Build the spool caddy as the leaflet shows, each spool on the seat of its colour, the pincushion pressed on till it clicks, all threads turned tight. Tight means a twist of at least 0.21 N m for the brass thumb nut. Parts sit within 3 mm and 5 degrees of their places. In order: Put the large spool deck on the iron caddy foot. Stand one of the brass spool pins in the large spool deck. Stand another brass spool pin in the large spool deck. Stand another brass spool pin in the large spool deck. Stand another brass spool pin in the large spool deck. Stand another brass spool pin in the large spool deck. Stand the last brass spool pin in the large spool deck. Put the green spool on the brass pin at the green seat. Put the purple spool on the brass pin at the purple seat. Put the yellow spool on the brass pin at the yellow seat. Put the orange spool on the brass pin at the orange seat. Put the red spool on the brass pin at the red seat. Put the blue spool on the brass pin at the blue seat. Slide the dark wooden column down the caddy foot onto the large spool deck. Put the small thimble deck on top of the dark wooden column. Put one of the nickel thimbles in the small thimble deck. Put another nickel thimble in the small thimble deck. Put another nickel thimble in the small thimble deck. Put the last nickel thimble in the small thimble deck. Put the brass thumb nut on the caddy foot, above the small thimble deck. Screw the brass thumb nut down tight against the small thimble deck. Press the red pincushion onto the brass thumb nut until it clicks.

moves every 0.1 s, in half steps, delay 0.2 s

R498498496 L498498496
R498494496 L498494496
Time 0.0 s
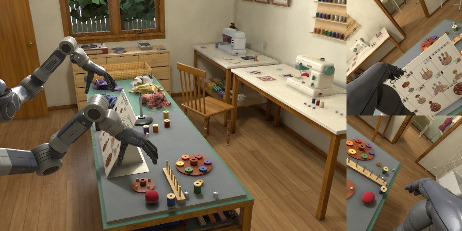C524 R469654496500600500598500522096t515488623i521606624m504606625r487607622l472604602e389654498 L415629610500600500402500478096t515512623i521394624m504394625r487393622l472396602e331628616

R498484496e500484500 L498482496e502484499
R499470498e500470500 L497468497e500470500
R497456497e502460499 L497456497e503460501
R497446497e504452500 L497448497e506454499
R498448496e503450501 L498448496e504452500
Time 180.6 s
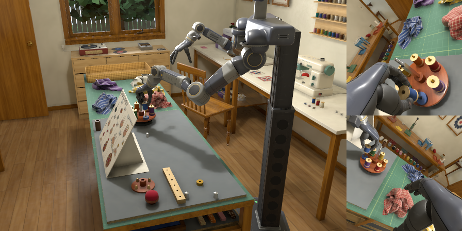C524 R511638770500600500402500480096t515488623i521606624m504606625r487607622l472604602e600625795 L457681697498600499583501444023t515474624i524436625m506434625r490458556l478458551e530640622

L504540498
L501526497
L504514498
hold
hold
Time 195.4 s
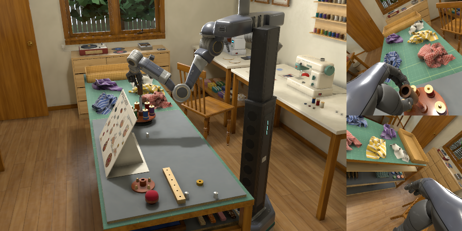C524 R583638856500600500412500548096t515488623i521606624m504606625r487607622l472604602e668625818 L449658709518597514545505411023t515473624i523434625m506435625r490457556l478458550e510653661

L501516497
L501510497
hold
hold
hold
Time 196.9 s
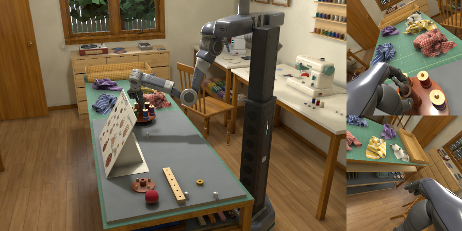C524 R583637856500600500412500548096t515488623i521606624m504606625r487607622l472604602e668625818 L449683709518597514545505411023t515473624i523434625m506435625r490457556l478458550e519660665

Lt500486496i500507498
hold
Lt500489498i500505499m500506498
Lt500497500i499501500m500502500
L502498499500498500500t500501500i499499500m500499500
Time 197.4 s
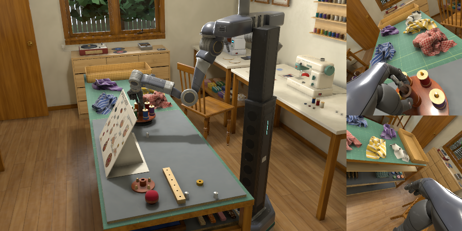C524 R584638856500600500412500548096t515488623i521606624m504606625r487607622l472604602e668625818 L449683709518597514545505411023t515473624i525435625m506435625r490457556l478458550e520660665

Lt500502500i499498500m500498500
L502500499500502500500t501503500i499497500m500497500
L501498497t501504500i500496500m500496500
L502492499t500508500i500492500m500490500r500502504l500501503
L502472499t500506500m500492500r500501504
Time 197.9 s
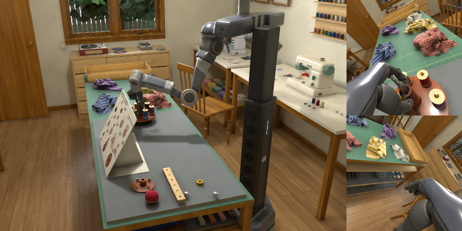C524 R583637856500600500412500548096t515488623i521606624m504606625r487607622l472604602e668625818 L449683709518597514545505411030t515477625i523431625m506431626r490457556l478458550e519660665

L502450499r500502507l501502506
L501438497l500501503
L501436497m500500499r500500504
L502436499r500500502l500500502
L502434499r500500502
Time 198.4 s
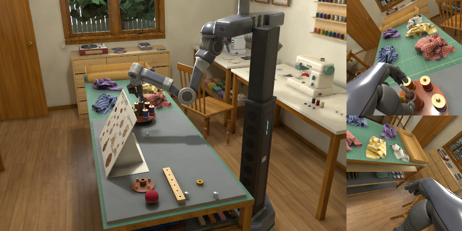C524 R584637856500600500412500548096t515488623i521606624m504606625r487607622l472604602e668625818 L449670709517597514545505411044t515483625i524424625m506424626r490459563l478460556e515657663

L501422497r500500502e468468482
L502408499r500500502l500500502e460460479
L504398498e452452482
L502394499r500501501e452436467
L502410499l501500501e464432455
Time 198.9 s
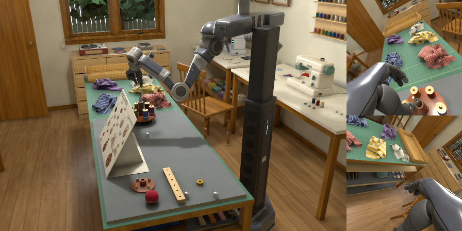C524 R583638856500600500412500548096t515488623i521606624m504606625r487607622l472604602e668625818 L449647709517597514545505411044t515483625i524424625m506424625r490459566l478460559e505647659

L503436497e476446467
L501466497e487472486
hold
L502500499
hold
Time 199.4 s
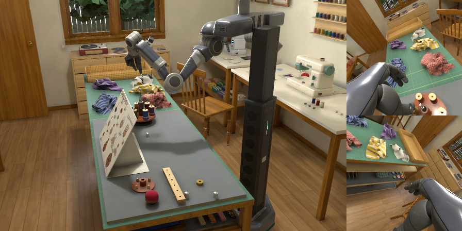C524 R583637856500600500412500548096t515488623i521606624m504606625r487607622l472604602e668625818 L449633709518597514544505411044t515483625i524424625m506424625r490460566l479460560e499636652

hold
B499501506
B497504517
B495507530
B492509541
B490510551
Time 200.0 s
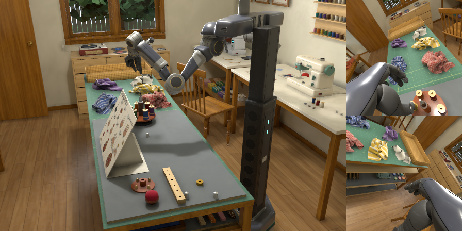C524 R577638854500600499410500543096t515488623i521606624m504606625r487607622l472604602e663625819 L449633701517597515549505413044t515483625i524424625m506424625r490460566l479460560e502636645

B489512560
B488514567
B487515571
B486515574
B486515576
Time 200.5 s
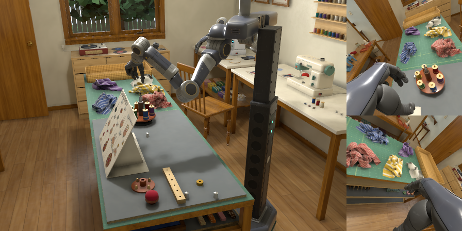C524 R545638834500600500402500521096t515488623i521606624m504606625r487607622l472604602e637625821 L457633656513597519568505427044t515483625i524424625m506424625r490460566l479460560e521636615

B486515575
B486515572
B487514567
B489512559
B491510550
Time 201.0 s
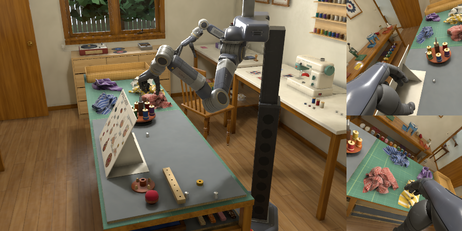C524 R515637803500600500400500493096t515488623i521606624m504606625r487607622l472604602e607625816 L480633607507597522585505448044t515483625i524424625m506424625r490460566l479460560e553636586

B493509541
B495506530
B497504517
hold
hold
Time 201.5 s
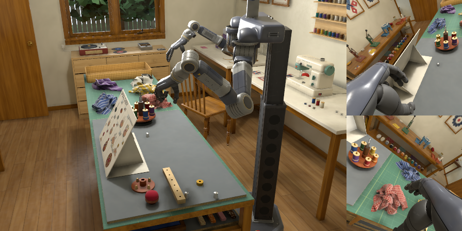C524 R503637784500600500402500479096t515488623i521606624m504606625r487607622l472604602e592625811 L495633585504597523592505461044t515483625i524424625m506424625r490460566l479460560e571636575

hold
hold
hold
hold
L491528480498494501500t500498500i500501500
